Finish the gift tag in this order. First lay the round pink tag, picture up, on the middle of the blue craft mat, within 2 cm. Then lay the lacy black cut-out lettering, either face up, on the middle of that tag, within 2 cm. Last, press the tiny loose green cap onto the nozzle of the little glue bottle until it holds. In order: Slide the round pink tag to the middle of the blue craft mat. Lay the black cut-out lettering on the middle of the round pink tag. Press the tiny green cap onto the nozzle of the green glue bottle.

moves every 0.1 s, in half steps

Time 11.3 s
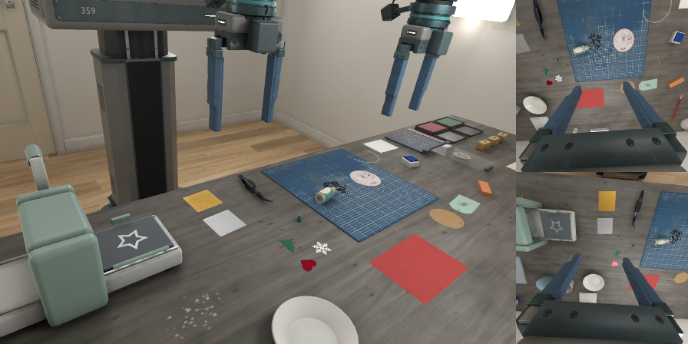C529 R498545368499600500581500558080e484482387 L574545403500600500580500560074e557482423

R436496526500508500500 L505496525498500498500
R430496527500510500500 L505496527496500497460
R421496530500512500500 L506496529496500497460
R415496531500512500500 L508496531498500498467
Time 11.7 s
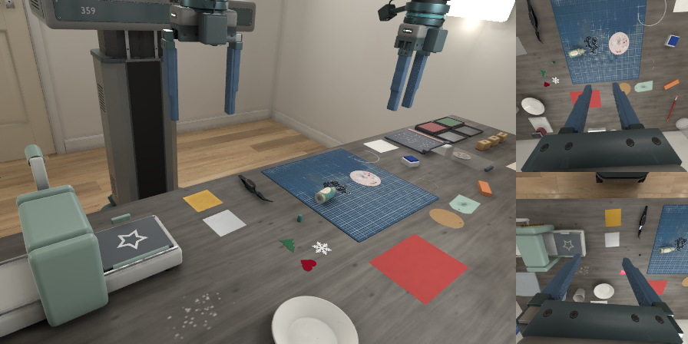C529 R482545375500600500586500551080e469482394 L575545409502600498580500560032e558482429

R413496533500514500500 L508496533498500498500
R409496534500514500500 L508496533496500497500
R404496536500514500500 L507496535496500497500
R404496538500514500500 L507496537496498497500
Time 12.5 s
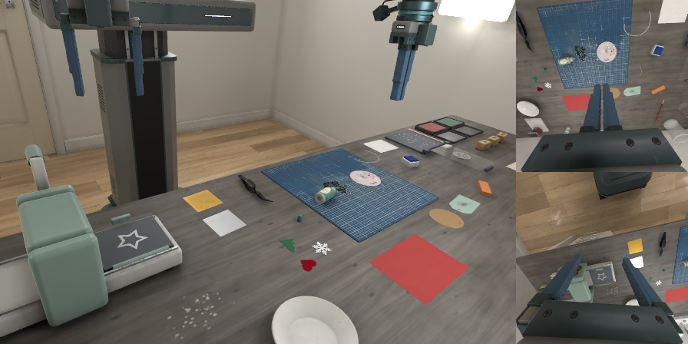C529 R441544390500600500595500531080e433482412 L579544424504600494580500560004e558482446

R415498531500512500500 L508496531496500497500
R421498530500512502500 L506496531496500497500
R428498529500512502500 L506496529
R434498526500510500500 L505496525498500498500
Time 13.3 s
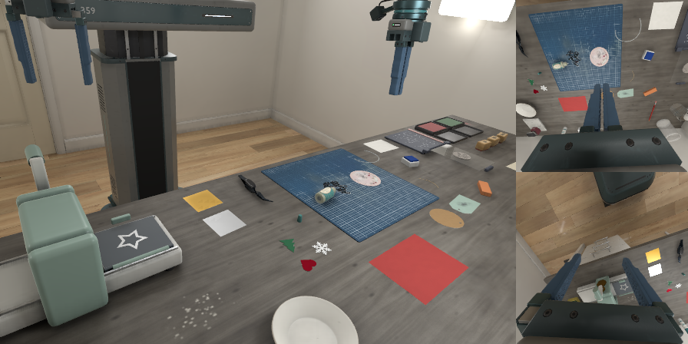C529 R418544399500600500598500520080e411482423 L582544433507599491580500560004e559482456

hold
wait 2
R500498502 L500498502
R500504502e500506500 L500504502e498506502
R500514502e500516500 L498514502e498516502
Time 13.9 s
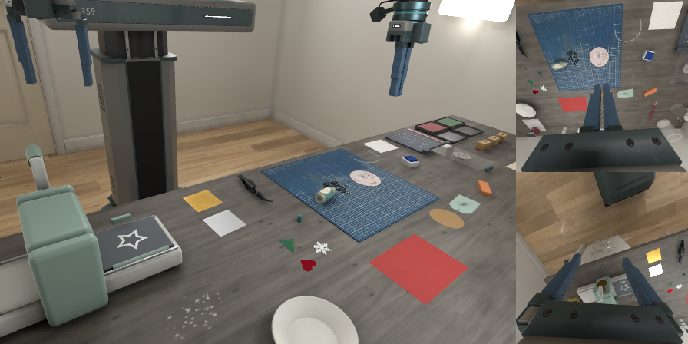C529 R418545399500600500598500520080e412482423 L582545433507599491580500560004e559482456

R500524502e500528500 L498524502e498528502
R500534502e500536500 L500534502e498536502
R498544502e500542500 L500544502e500542500
R498552502e500544500 L500552502e500544498
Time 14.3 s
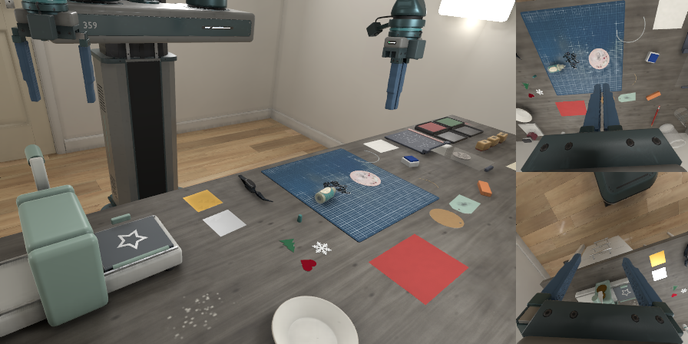C529 R418554399500600500598500520080e412490423 L582553433506599491580500560004e559490456

R500554502e500544500 L498554502e500544498
R500554502e500542500 L498554502e498542500
R498552502e500542500 L498552502e498542500
R498556502e500542500 L500554502e498542500
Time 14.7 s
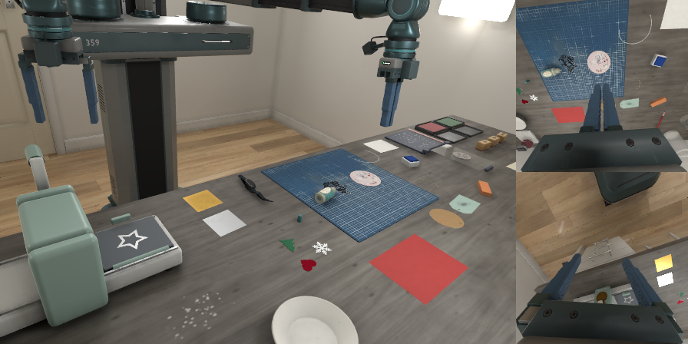C529 R418564399500600500598500520080e412500423 L581564433506599492580500560004e559500455

R500554502e500542500 L500554502e500542500
R500554500e500542500 L500552502e498542502
R500554500e500542500 L498552502e498542502
R498556502e500542502 L498554502e498542500
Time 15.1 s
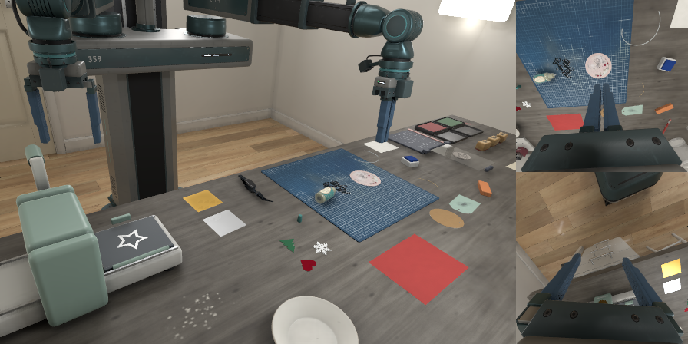C529 R418574399500600500598500520080e412510423 L581574433506599492580500560004e559510455

R498554502e500542502 L500552502e498542500
R500554502e500542502 L500554502e500542500
R500554502e500542502 L500552502e498542500
R498552502e500542502 L498552502e498542500
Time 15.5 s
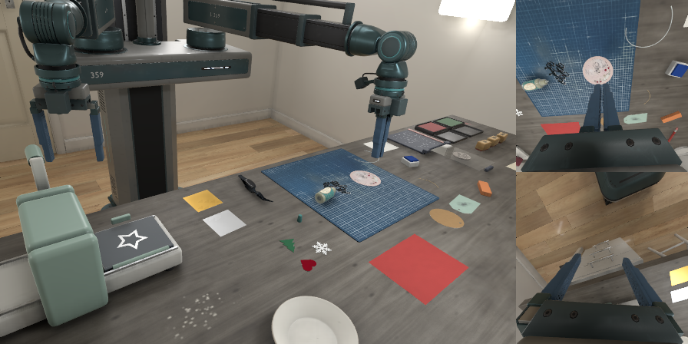C529 R418583399500600500598500520080e412520423 L582582433506599492580500560004e559520455

R498554502e500542500 L498552502e498542500
R500552502e500542500 L500552502e498542500
R500550502e500542500 L500548502e498542500
R500542502e500542500 L500540502e498542502
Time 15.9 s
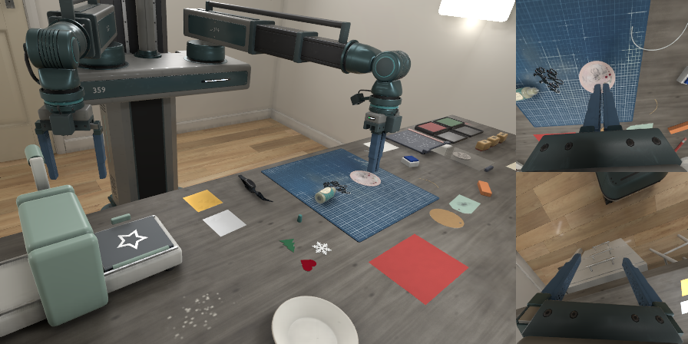C529 R418594399500600500598500520080e412530423 L581593433506599491580500560004e559530456

R498530502e500532500 L498528500e496532501
R498514500e500516500 L500512500e498516500
L500500502
R500496502
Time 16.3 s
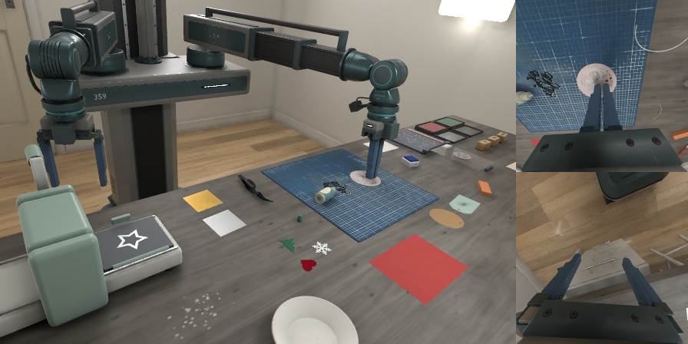C529 R418597399500600500598500520080e412534423 L582597433507599491580500560004e559534456

hold
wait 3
R500500502 L498500500
R500502502 L498502500
R498504500 L500502502
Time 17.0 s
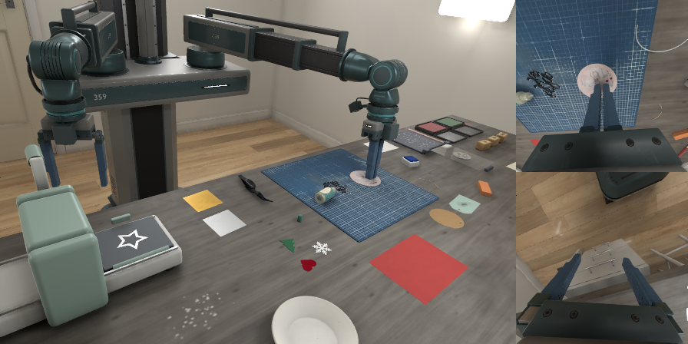C529 R418597399500600500598500520080e412535423 L581597433507599491580500560004e559535456

R498504500 L500502502
R500496502 L500496502
hold
hold
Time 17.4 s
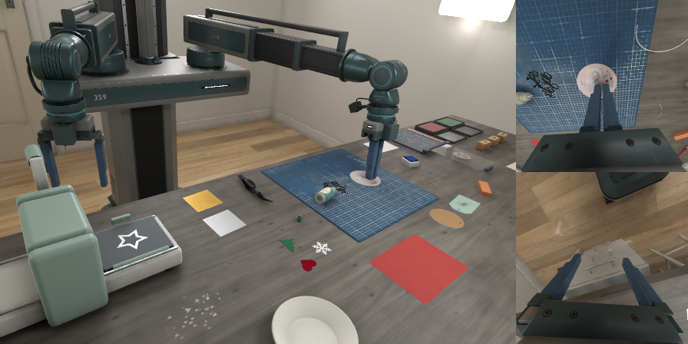C529 R418598399500600500598500520080e412535423 L582597433507599491580500560004e559535456

L498498502
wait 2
L500498500502500500500
hold
L500498502502500502500
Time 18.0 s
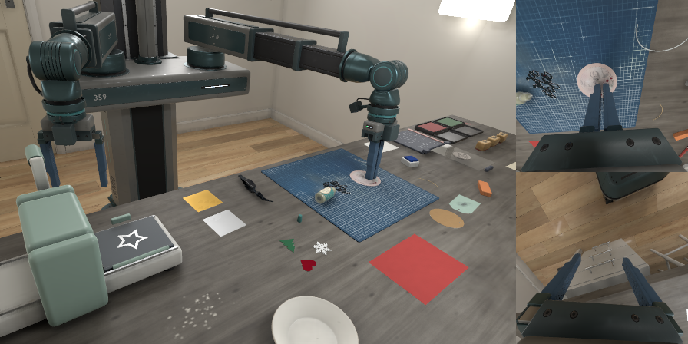C529 R418598399500600500598500520080e412535423 L582597432506599492580500560004e559535455

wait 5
L498498502
hold
hold
hold
L498498502504500503500
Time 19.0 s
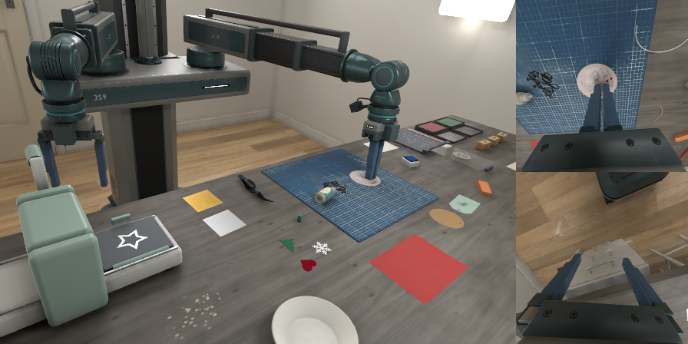C529 R418598399500600500598500520080e412535423 L581597433505600493580500560004e559535455

L500500502505500505500
L500500502504500503500
hold
hold
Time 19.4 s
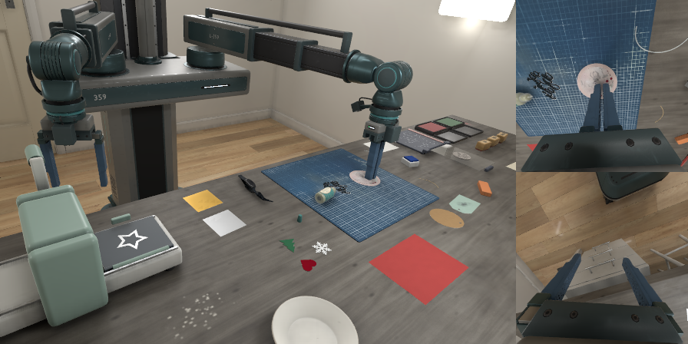C529 R418597399500600500598500520080e412535423 L581597433503600496580500560004e561535453

L499498494502500502500
L496500485504500503500
L495500477
L494500473
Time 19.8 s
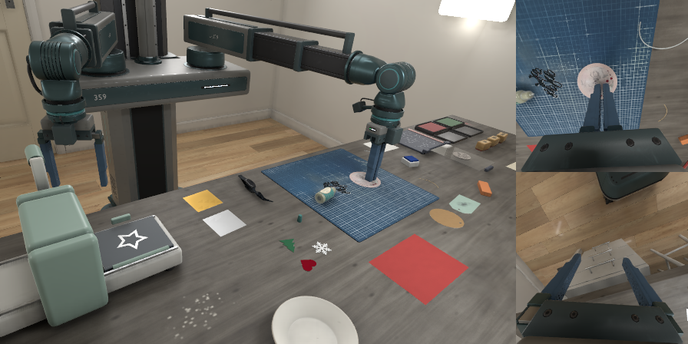C529 R418597399500600500598500520080e412535423 L581597430502600498580500560004e561535449

L492498469
L492498469
L492500469
L494498469
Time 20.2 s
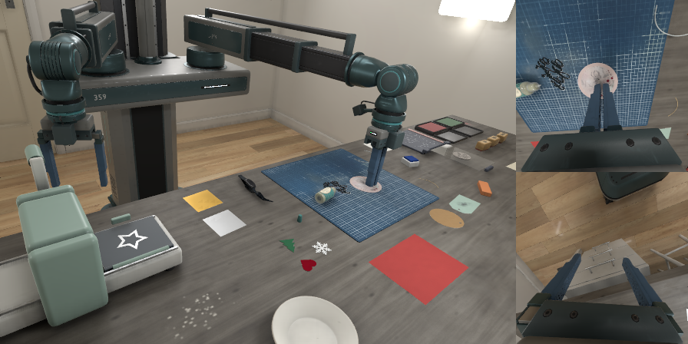C529 R418597399500600500598500520080e412535423 L579597424502600498580499560004e560535443

L492498469
L492500469
L490498472
L487498480
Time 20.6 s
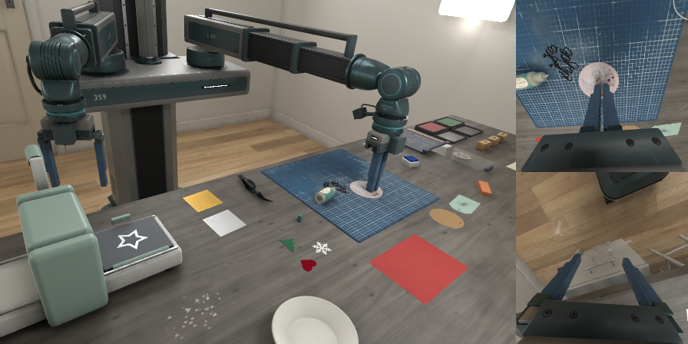C529 R418597399500600500598500520080e412535423 L577597418502600498580499560003e559535438

L481498487
L476498495
L475498503
L477500507
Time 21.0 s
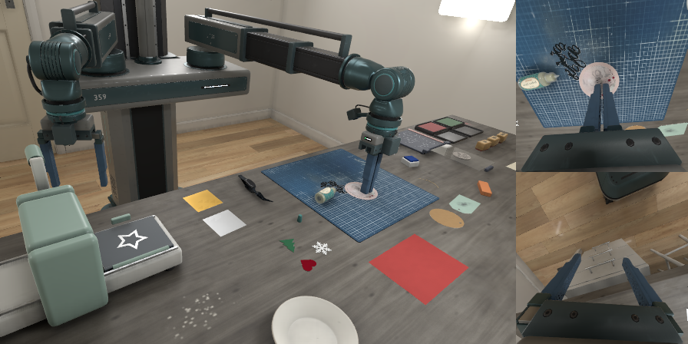C529 R418597399500600500598500520080e412535423 L573597416503600497580499560003e555535437

L485500506
hold
hold
L487498504
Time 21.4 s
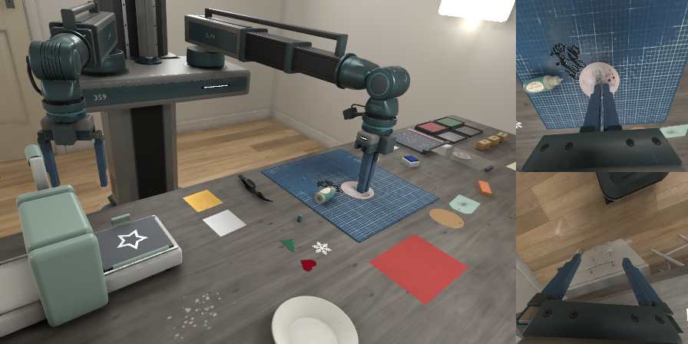C529 R418597399500600500598500520080e412535423 L572597416503600497580499560003e554535437

L477498505
L469498506
L467500508
L462500509
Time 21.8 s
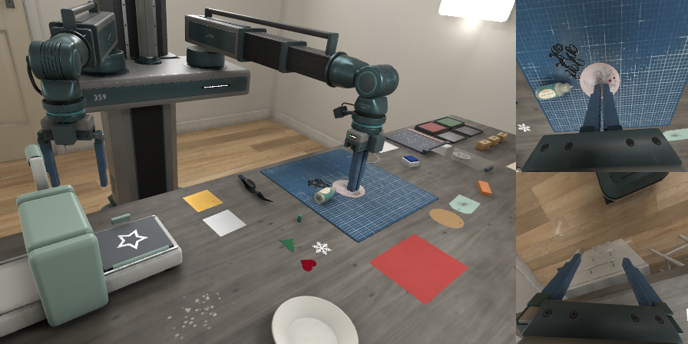C529 R418597399500600500598500520080e412535423 L566597417503600497580499560004e549535439

L460498509
L460500509
L461500507
L461500507
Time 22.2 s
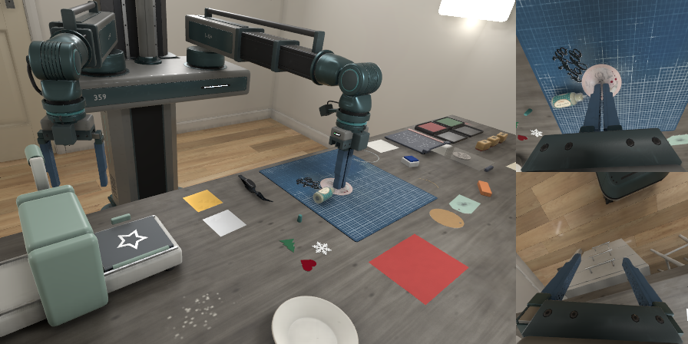C529 R418597399500600500598500520080e412535423 L557597419503600497580499560003e541535440

L463500507
L469498508
L475498507
L485498504
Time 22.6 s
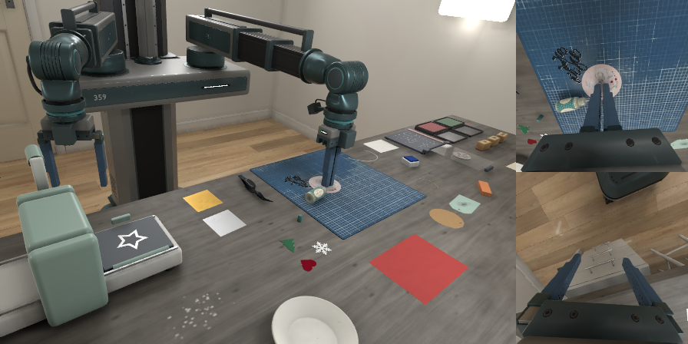C529 R418598399500600500598500520080e412535423 L551597420503600497580499560003e535535442

hold
L498498502
hold
hold
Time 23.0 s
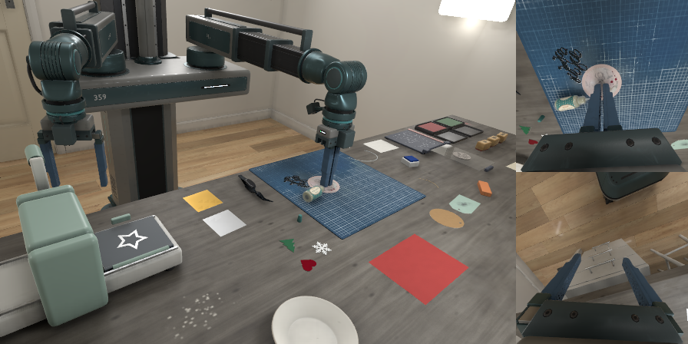C529 R418597399500600500598500520080e412535423 L551597420503600497580499560003e535535442

hold
L500498502496500499500
L500498502492500497500
hold
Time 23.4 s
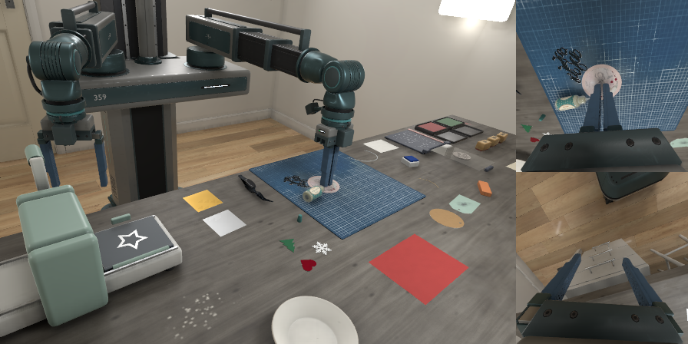C529 R418598399500600500598500520080e412535423 L551597420504600494580500560004e534535444

L500498502498500498500
hold
hold
L492498501
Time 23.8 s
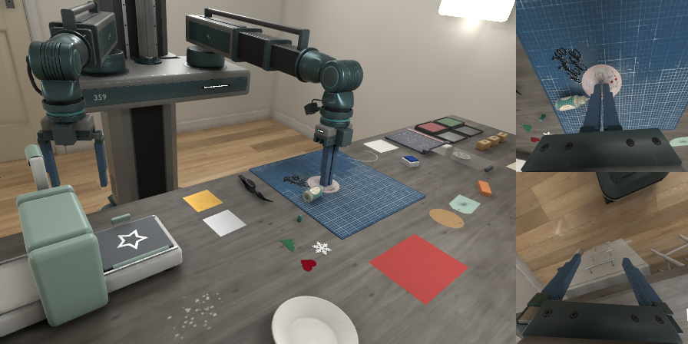C529 R418598399500600500598500520080e412535423 L551597420505600494580500560004e533535444

L484498502
L477498503
L473498505
L469498504
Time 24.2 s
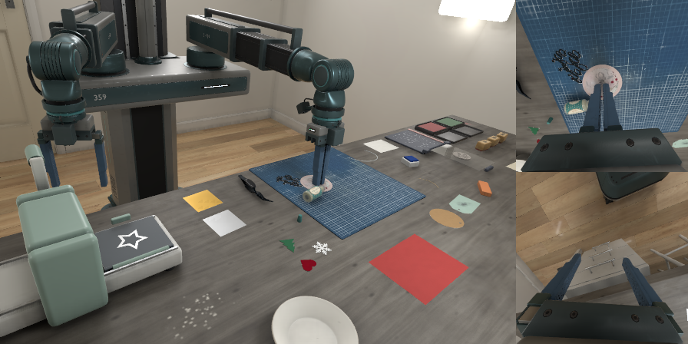C529 R418597399500600500598500520080e412535423 L546597420505600494580500560004e529535445

L467498504
L469498504
L467498504
L467498504500500502500
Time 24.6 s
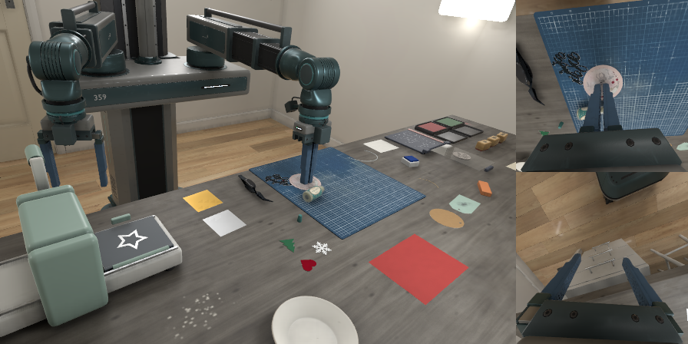C529 R418598399500600500598500520080e412535423 L538597421505600494580500560004e523535446

L469498504
L469498504
L469498502
L473498503
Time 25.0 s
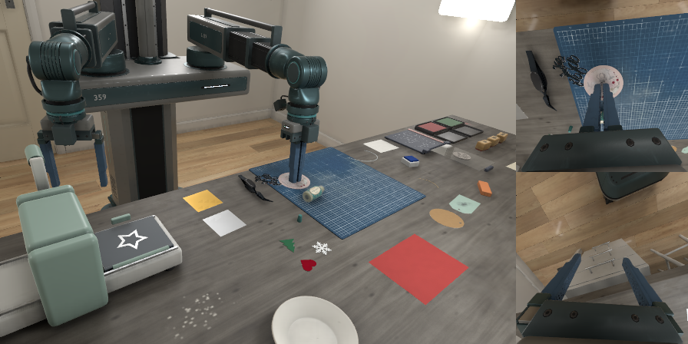C529 R418598399500600500598500520080e412535423 L532597421504600494580500560004e517535447

L479498503
L488498502
hold
hold
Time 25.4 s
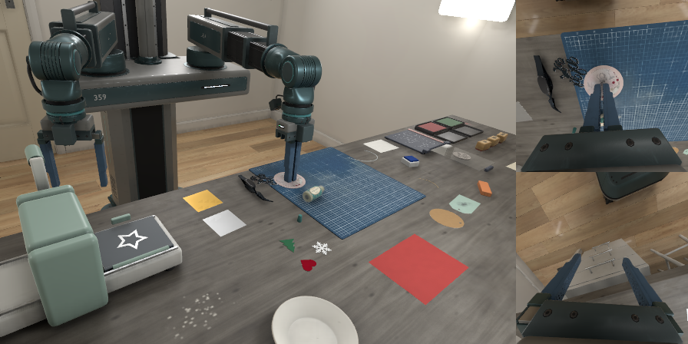C529 R418598399500600500598500520080e412535423 L530597421504600494580500560004e515535447

L510498501
L520498503
L530498504
L534498502
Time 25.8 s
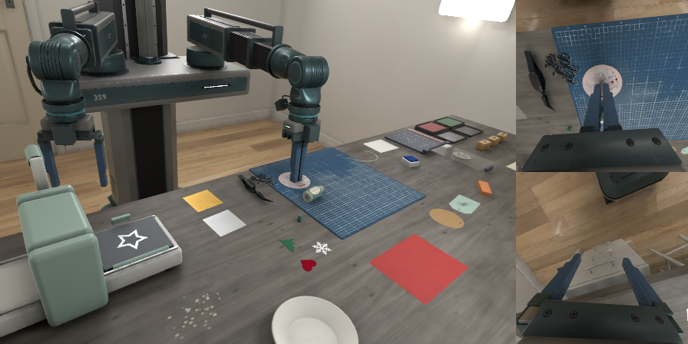C529 R418598399500600500598500520080e412535423 L534597422504600494580500560003e518535447

L538498503
L540498503
L540498505
L540498505
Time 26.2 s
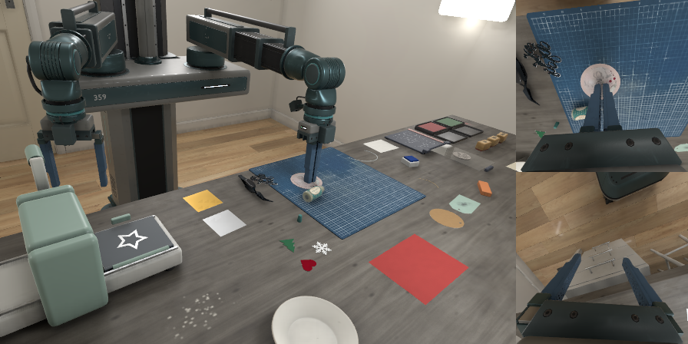C529 R418598399500600500598500520080e412535423 L543597422504600494580500560003e525535447

L538498503
L538498503
L538498503
L538498505
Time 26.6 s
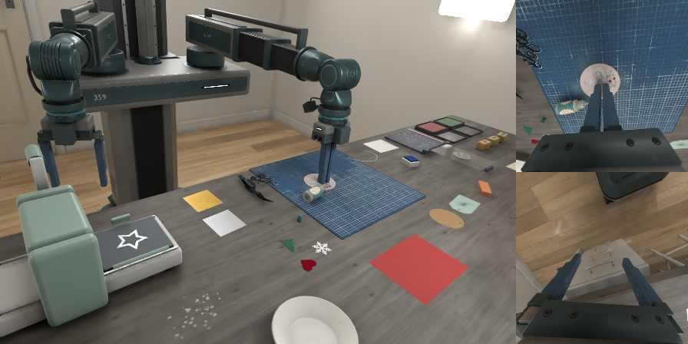C529 R418597399500600500598500520080e412535423 L551597423504600494580500560003e533535447

L538498505
L536498505
L532498504
L526498503
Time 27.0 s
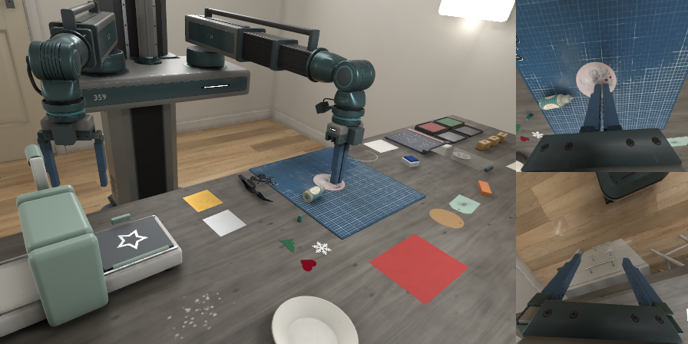C529 R418597399500600500598500520080e412535423 L558597424504600494580501560003e540535447

L516498502
hold
hold
hold
R500494502 L500494500
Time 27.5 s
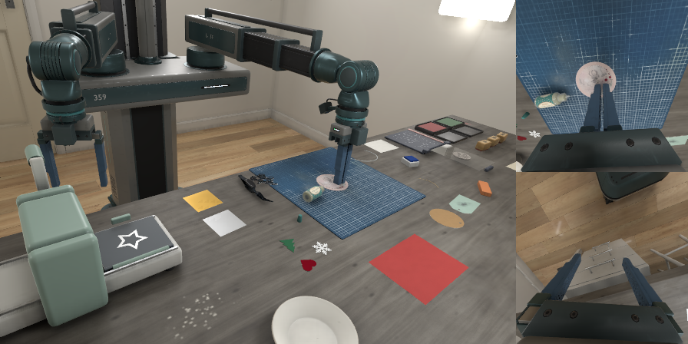C529 R418597399500600500598500520080e412535423 L560597424504600494580500560003e541535447

R500480502e500484500 L500480500e498484498
R500466502e500468500 L498466502e498468498
R500460502e500464500 L498460502e498464498
R500468502e500470500 L498468502e498470498
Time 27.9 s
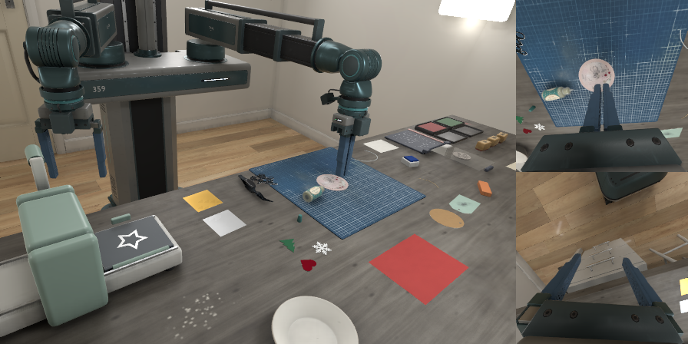C529 R418591399500600500598500520080e412529423 L560591423504600494580500560004e541529447

hold
R498496500 L500496502
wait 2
R500496502
L498496502500500500540
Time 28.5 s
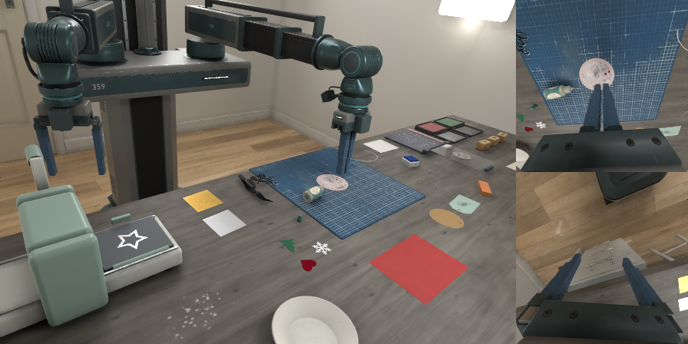C529 R418590399500600500598500520080e412527423 L560590423504600494580500560004e541527447

L490496501500494500540
L480496499500486500540
L474498499500480502540
L472498500500478502538
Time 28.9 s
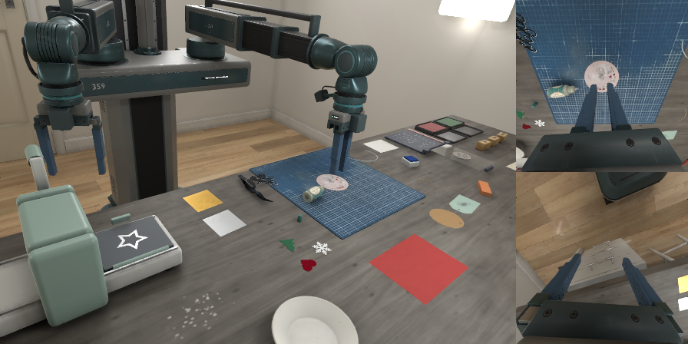C529 R418590399500600500598500520080e412527423 L556590423504600495574501567026e538527447

L470498500500476502500
L466498499499474504500
L464498497499472504500
L462498497500470502500
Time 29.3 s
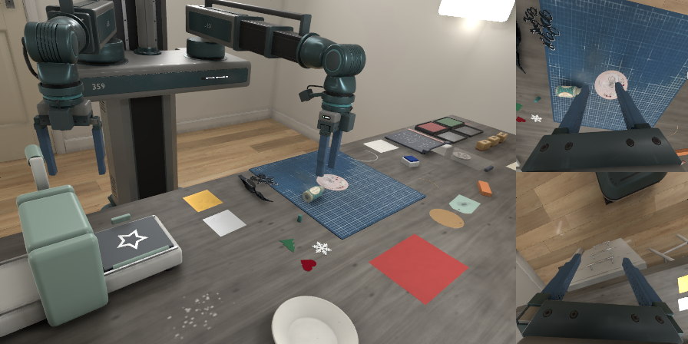C529 R418590399500600500598500520080e412527423 L549590423503600495559502581050e532527446

L460498499500468502500
L458498498499468504500
L458498498501468504500
L458498498502466502500
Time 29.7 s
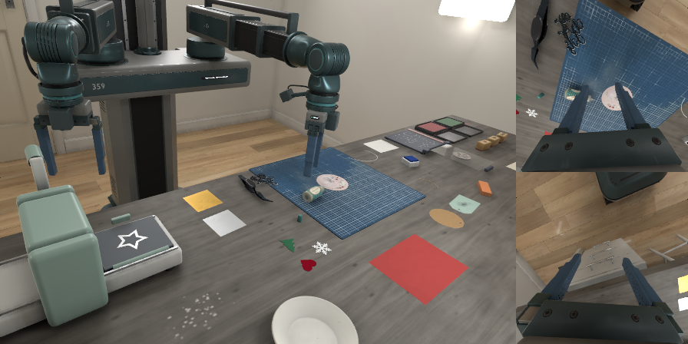C529 R418590399500600500598500520080e412527423 L540590422502600497537502593050e525527446

L456498498500466502500
L456498498499466504500
L456498498499466504500
L458498498502466502500
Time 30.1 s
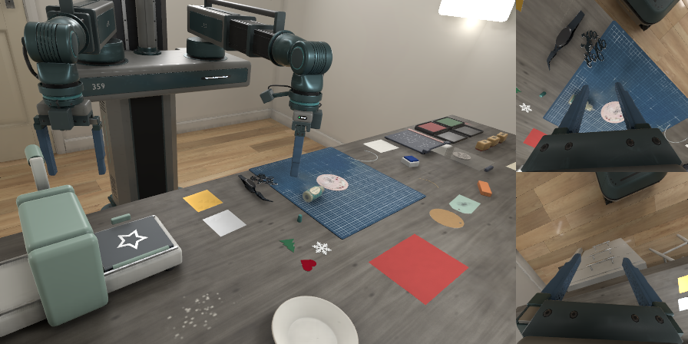C529 R418590399500600500598500520080e412527423 L530590421501600497511503599050e517527445

L458498498502466502500
L458498496500466502500
L460498499500468502500
L462498499502470502500
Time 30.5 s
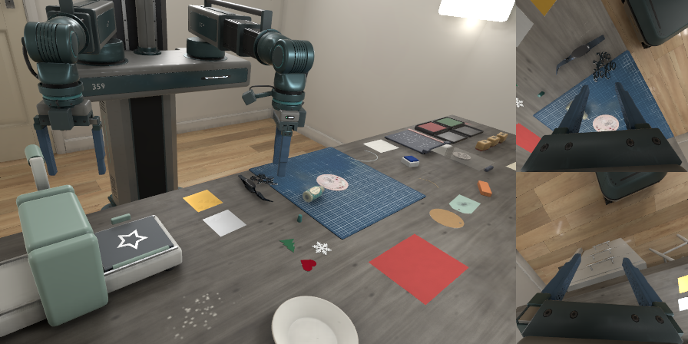C529 R418590399500600500598500520080e412527423 L521590421501600499485502599050e510527445

L464498499502472502500
L466498499500474500500
L468498500500474500500
L470498498500476502500
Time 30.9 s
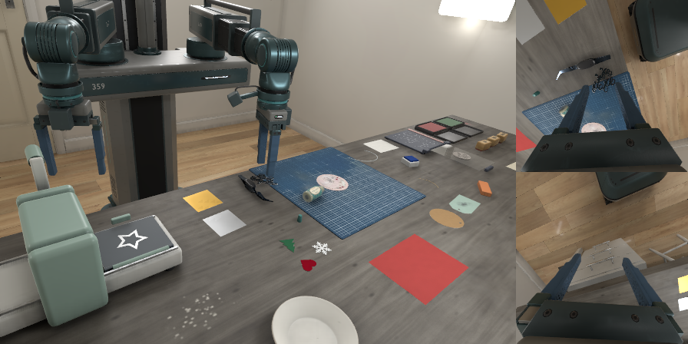C529 R418590399500600500598500520080e412527423 L513590420501600500464501593050e503527444

L476498499500480502500
L480498501502484500500
L486498500
L496498501500498500500
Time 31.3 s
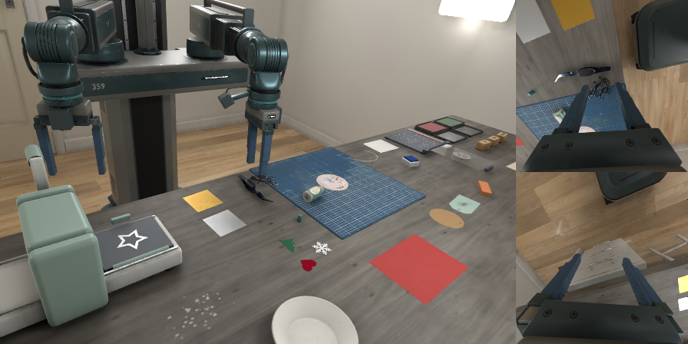C529 R418590399500600500598500520080e412527423 L509590420500600501454500589050e500527443

hold
hold
R500498502 L500498500
R500508502e500510500 L500508500e502510500
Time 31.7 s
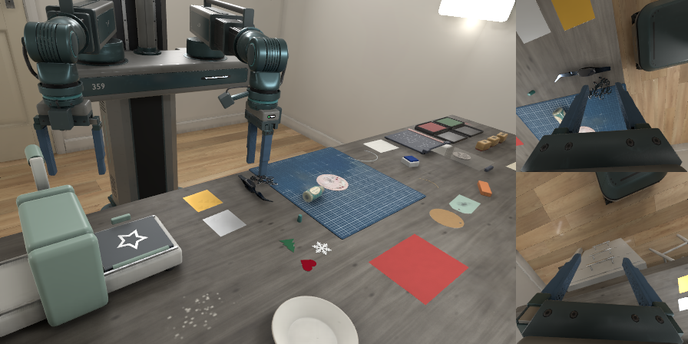C529 R418590399500600500598500520080e412527423 L509590420500600500453500589050e500527443

R500522502e500524500 L500522502e502524500
R500532502e500534500 L500532502e502534502
R500530502e500532500 L500530502e500532502
R500516502e500518500 L500516502e500518500
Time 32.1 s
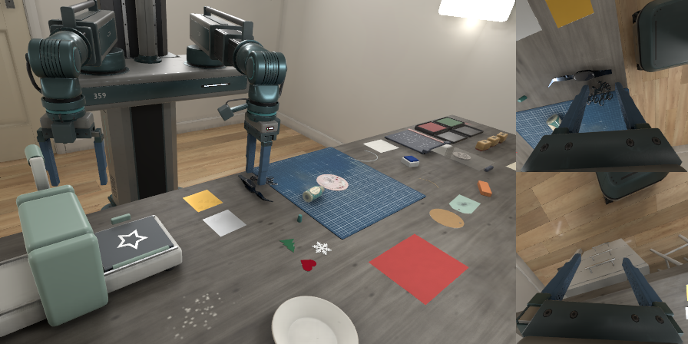C529 R418597399500600500598500520080e412534423 L509597420500600500454500589050e500534443

hold
hold
hold
R500500500 L500500500
R500502500 L500502500
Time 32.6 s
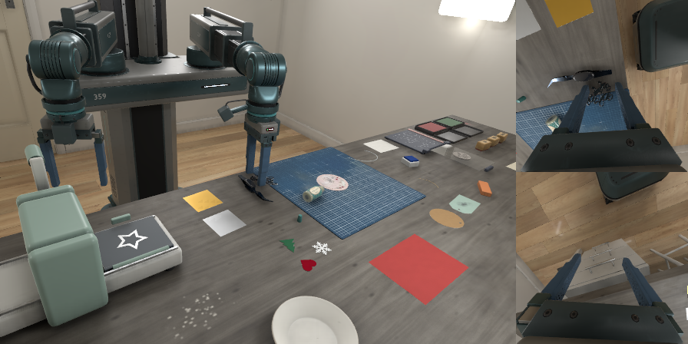C529 R418597399500600500598500520080e412534423 L509597420500600500454500589050e500534443

R500502502 L500502502
R500502502 L500502502
R500500502
hold
